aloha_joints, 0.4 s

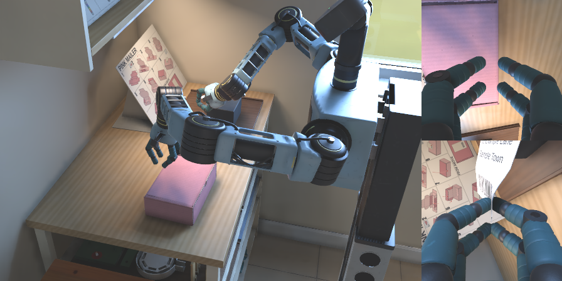R joints 109 51 -128 123 -141 86 120, 520 -298 164, 61 -49 -62, -50 37 -78, 0, tips 18 -6 130, 19 4 131, -19 4 130, -19 -6 130. L joints 102 20 -108 83 -84 73 58, 539 57 157, 14 -1 -99, 99 -6 14, 13, tips 18 15 131, 19 -15 131, -19 -15 131, -19 15 131. Torso joints 764. Base. Camera 70 1157 1062, 23 -79 -58, -96 -29 1
[1.774, 0.350, -1.890, 1.454, -1.470, 1.274, 1.019, 0.12, 0.018, 0.015, 0.131, 0.019, -0.015, 0.131, -0.019, -0.015, 0.131, -0.019, 0.015, 0.131, 1.899, 0.885, -2.236, 2.145, -2.463, 1.507, 2.086, 0.00, 0.018, -0.006, 0.130, 0.019, 0.004, 0.131, -0.019, 0.004, 0.130, -0.019, -0.006, 0.130, 0.764, 0.000, 0.000, 0.000]

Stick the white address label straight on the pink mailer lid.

[1.773, 0.349, -1.891, 1.453, -1.472, 1.272, 1.020, 0.12, 0.018, 0.015, 0.131, 0.019, -0.016, 0.131, -0.019, -0.015, 0.131, -0.019, 0.015, 0.131, 1.936, 1.026, -2.230, 2.346, -2.562, 1.208, 1.744, 0.00, 0.018, 0.014, 0.119, 0.019, -0.025, 0.110, -0.019, -0.023, 0.111, -0.019, 0.021, 0.112, 0.765, 0.000, 0.000, 0.000]
